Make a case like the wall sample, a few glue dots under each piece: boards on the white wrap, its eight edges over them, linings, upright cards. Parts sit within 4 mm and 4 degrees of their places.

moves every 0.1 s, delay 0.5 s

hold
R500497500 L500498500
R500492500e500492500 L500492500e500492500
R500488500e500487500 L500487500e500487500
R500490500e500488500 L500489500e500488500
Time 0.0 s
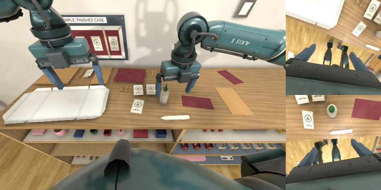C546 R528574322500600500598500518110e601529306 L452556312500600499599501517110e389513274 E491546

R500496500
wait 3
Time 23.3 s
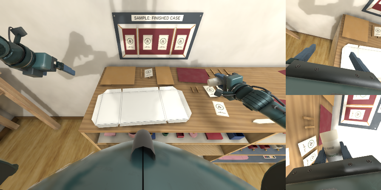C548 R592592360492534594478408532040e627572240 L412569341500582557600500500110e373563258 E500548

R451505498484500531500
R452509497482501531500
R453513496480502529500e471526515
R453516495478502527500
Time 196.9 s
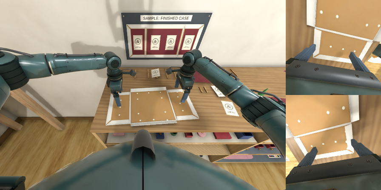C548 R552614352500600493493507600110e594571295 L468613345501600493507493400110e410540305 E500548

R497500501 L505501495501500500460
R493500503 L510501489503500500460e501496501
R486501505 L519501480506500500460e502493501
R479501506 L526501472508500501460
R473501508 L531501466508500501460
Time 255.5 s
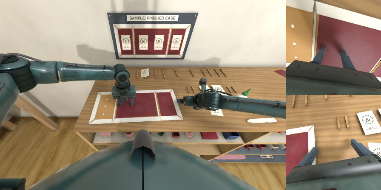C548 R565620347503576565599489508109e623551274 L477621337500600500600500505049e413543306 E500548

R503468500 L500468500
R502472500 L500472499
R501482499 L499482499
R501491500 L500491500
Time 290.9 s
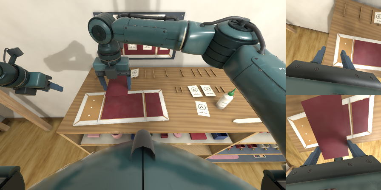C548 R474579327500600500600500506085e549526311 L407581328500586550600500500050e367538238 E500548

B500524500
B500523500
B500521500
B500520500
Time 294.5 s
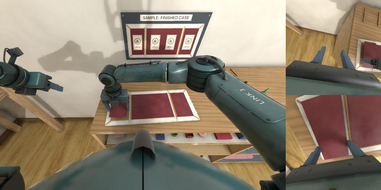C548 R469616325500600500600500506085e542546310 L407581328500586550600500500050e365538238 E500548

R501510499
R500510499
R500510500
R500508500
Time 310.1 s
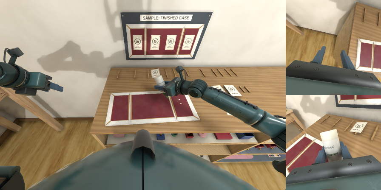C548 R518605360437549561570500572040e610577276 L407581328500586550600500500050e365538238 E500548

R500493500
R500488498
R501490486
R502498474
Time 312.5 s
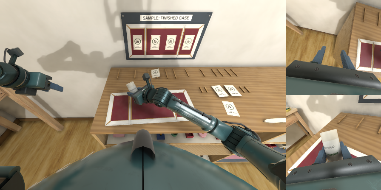C548 R484608350438548562570500571040e583594281 L407581328500586550600500500050e365538238 E500548

R499506520
R499511507
R500509500
R501502499
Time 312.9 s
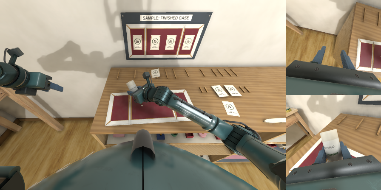C548 R484605351438548561570500571040e583594282 L407581328500586550600500500050e365538238 E500548

R501493500
R497488500
R481490499
R464496497
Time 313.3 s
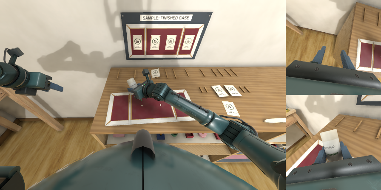C548 R483608358437548561570500571040e581592285 L407581328500586550600500500050e365538238 E500548

R456500497
R455500497e461501508
R456500497
R459500497
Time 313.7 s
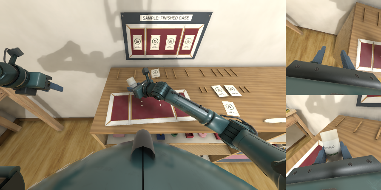C548 R480605358437548561570500571040e578592287 L407581328500586550600500500050e365538238 E500548

R474506497
R491511499
R500510500
R501502500
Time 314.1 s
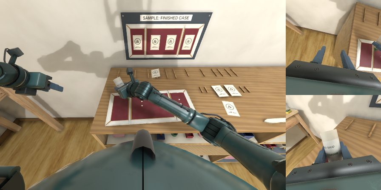C548 R461605357438548562570500571040e561593290 L407581328500586550600500500050e365538238 E500548

R501494500
R501488500
R500490500
R500496500
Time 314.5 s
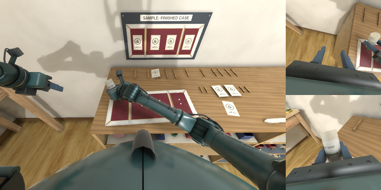C548 R454608356438548562570500571040e555593289 L407581328500586550600500500050e365538238 E500548

hold
hold
R500498482
R501499467499500500500
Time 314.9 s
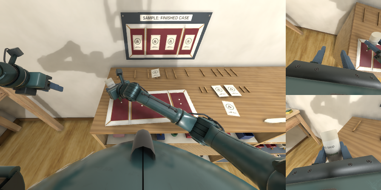C548 R454605356438548562570500571040e555593289 L407581328500586550600500500050e365538238 E500548

R501505475
R500511492
R500510500
R500502500
R500493500
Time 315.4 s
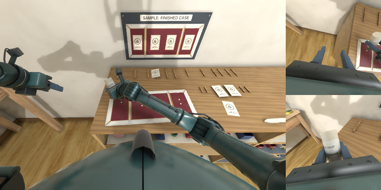C548 R454604351437548561570500572040e556595286 L407581328500586550600500500050e365538238 E500548

R500487498
R501490485e504501499
R501497474
R501507480
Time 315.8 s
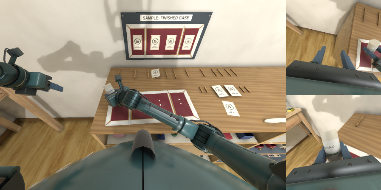C548 R455607347438549561570500571040e556597285 L407581328500586550600500500050e365538238 E500548

R500512493
R500510500
R500502500
R500493500
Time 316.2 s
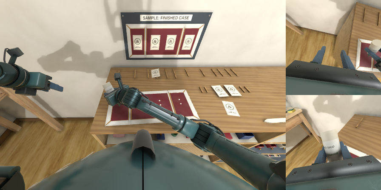C548 R455603343438549561570500571040e557598284 L407581328500586550600500500050e365538238 E500548

R503487500
R518490501
R536497502
R545500503
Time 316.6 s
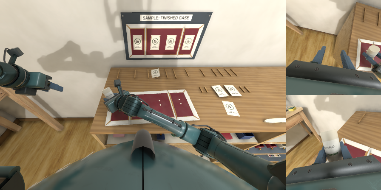C548 R455607339438549561570500571040e558600281 L407581328500586550600500500050e365538238 E500548

R545500503e544494495
R544500503
R541500503
R526507502
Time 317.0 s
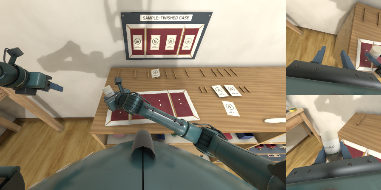C548 R458603339438549561570500571040e561599282 L407581328500586550600500500050e365538238 E500548

R508512501
R500510500
R499502500
R500493500
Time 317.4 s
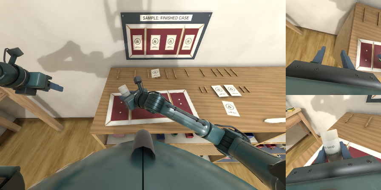C548 R480604341438549561570500571040e583596279 L407581328500586550600500500050e365538238 E500548

R503487500
R517491501
R532497501
R539499502
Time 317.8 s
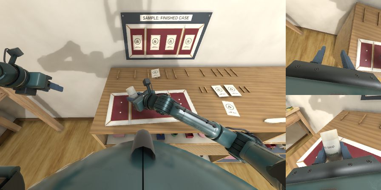C548 R484607341438549561570500571040e585597277 L407581328500586550600500500050e365538238 E500548

R539499502
R540500503
R537501502
R523506501
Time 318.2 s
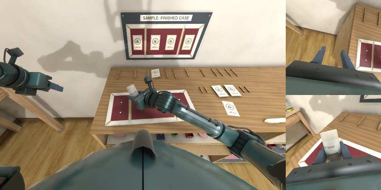C548 R489604341438549561570500571040e592594276 L407581328500586550600500500050e365538238 E500548

R508511501
R500510501
R499503500
R500493500
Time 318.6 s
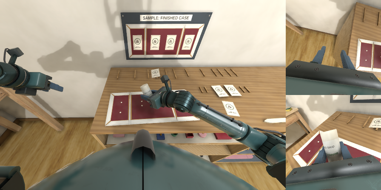C548 R506604342438549561570500571040e606587270 L407581328500586550600500500050e365538238 E500548

R503487500
R519490501
R536496502501500500500e529474488
R544499503
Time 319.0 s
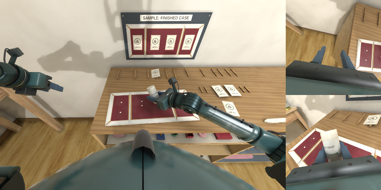C548 R510607343437549561570500571040e608586269 L407581328500586550600500500050e365538238 E500548

R545500503
R544500503
R542501503
R526506502
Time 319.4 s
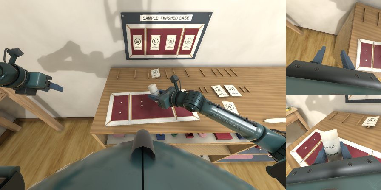C548 R516604343438549561570500571040e614580267 L407581328500586550600500500050e365538238 E500548

R509512501
R500510500
R499502500
R500493500
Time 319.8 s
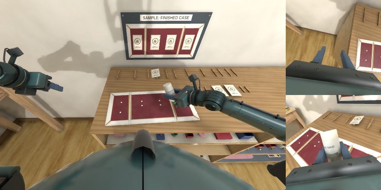C548 R533604344437549561570500572040e623569261 L407581328500586550600500500050e365538238 E500548

R500488500
R500491500
hold
R500499499
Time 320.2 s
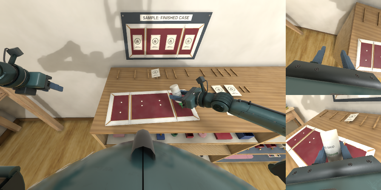C548 R539607345437549561570500572040e626565259 L407581328500586550600500500050e365538238 E500548

hold
R499500500
R498503502
R496506503
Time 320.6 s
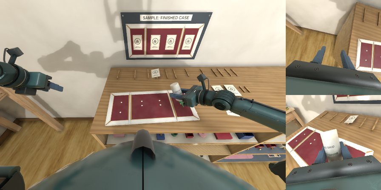C548 R539604345438549561570500572040e626564259 L407581328500586550600500500050e365538238 E500548

R497510502
R499512500
R500509500
R500502500
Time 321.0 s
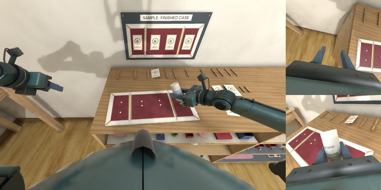C548 R539604345437549561570500572040e626564259 L407581328500586550600500500050e365538238 E500548

R500495500
R500489502
R500489515
R499496525
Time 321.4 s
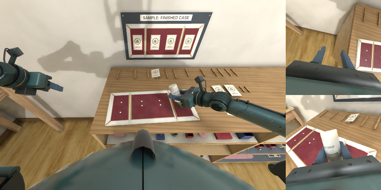C548 R538608345437549561570500572040e625567260 L407581328500586550600500500050e365538238 E500548

R498506520
R500512507
R501508500
hold
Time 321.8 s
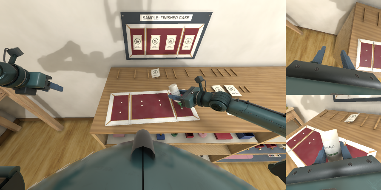C548 R538606346437549561570500572040e625566262 L407581328500586550600500500050e365538238 E500548

R500494500
R500489502
R499490514
R498497525
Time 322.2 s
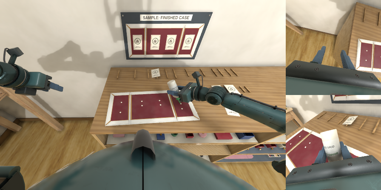C548 R538608353437549561570500572040e622568265 L407581328500586550600500500050e365538238 E500548

R498506520
R500511507
R501508500
R500502499
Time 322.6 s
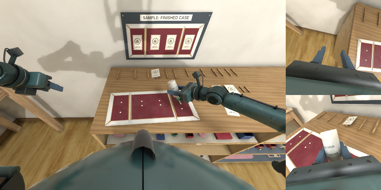C548 R538606353437549561570500572040e622567265 L407581328500586550600500500050e365538238 E500548

R500494500
R497488498
R481490488
R464497478
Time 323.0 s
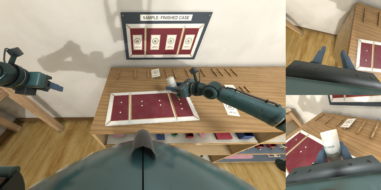C548 R537608360437549561570500572040e619568270 L407581328500586550600500500050e365538238 E500548

R456500474
R456500474
R457500474
R460500476
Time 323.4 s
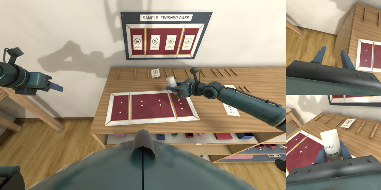C548 R537606360437549561570500572040e620568270 L407581328500586550600500500050e365538238 E500548

R475506485
R491512495
R499509500
hold
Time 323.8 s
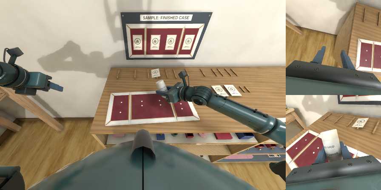C548 R517605348438549561570500571040e611582270 L407581328500586550600500500050e365538238 E500548

R500494500
R498489499
R484490499
R468496498
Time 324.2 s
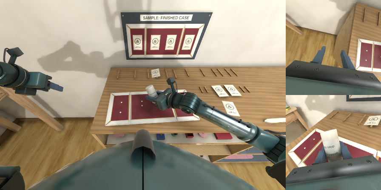C548 R509608343438548562570500571040e606587269 L407581328500586550600500500050e365538238 E500548

R460499498e467515516
R460500498
R460499497
R463501497
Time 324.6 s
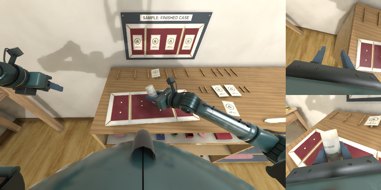C548 R508606343438549561570500571040e606587270 L407581328500586550600500500050e365538238 E500548

R477506498
R493512499
R500509500
R501502500
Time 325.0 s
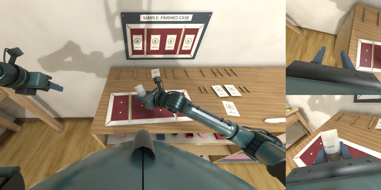C548 R493605342438548562570500571040e593593276 L407581328500586550600500500050e365538238 E500548

R500494500
R497488501
R481490504
R464496507
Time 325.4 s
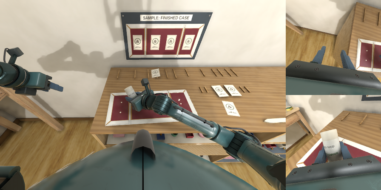C548 R483608341438548562570500571040e584597277 L407581328500586550600500500050e365538238 E500548

R455499509
R455500509
R455500509e458495513
R458500508
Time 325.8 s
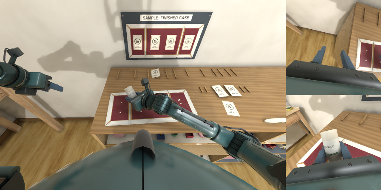C548 R482606342438548562570500571040e583597278 L407581328500586550600500500050e365538238 E500548

R474506505
R492512501
R501509500
R501503500499500500500
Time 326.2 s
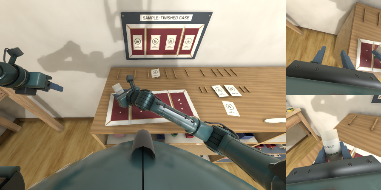C548 R465605345438548562570500571040e566598283 L407581328500586550600500501050e365538238 E500548

R500494500
R500488500
R500490500
hold
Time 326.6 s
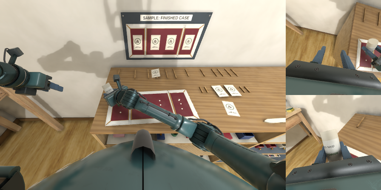C548 R453607347438548562570499571040e555596286 L407581328500586550600500500050e365538238 E500548

hold
R506494500499502502500
R514488500498504504500
R528483500495507506500
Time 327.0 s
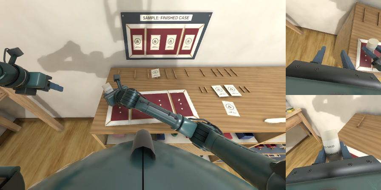C548 R453606347438549561570500571040e555596286 L407581328500586550600500500050e365538238 E500548

R539480501493511509500
R547482503492515514500
R552487506490518517500
R554491507490518518500e524513476
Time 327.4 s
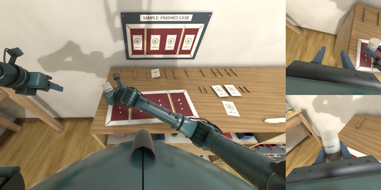C548 R455603347438548562572502570040e557596286 L407581328500586550600500500050e365538238 E500548

R554494508490518518500e524511475
R554495507491518518500e520510474
R555495507491518517500
R555496506491518518500
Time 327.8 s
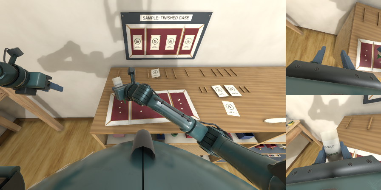C548 R469596348441546567580518557040e564600281 L407581328500586550600500500050e365538238 E500548

R554497506491518519500
R555498505492519521500
R556498505494519523500
R556498504495519523500
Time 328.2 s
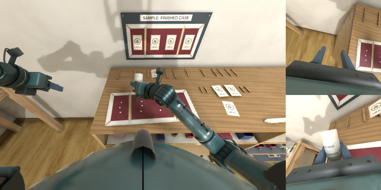C548 R493593351449542575583547530040e574605270 L407581328500586550600500500050e365538238 E500548

R555498503495519523500e500506474
R555499503494520524500e497505478
R555500503494519524500
R556500502495519524500
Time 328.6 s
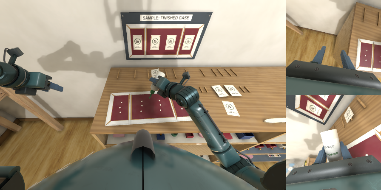C548 R517592354459540582570572500040e579608258 L407581328500586550600500500050e365538238 E500548

R556500501496519523500
R555499500499518523500
R555499499501517524500
R556498498501517524500
